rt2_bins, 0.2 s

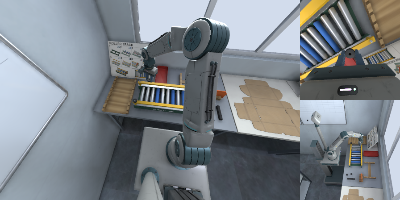R 525 241 154, 0 -1 -100, 43 90 -1, 29. Base. Camera -9 160 730, 52 7 -85, 14 -99 0

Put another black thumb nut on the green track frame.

0 129 164 128 129 128 155 255 128 128 128
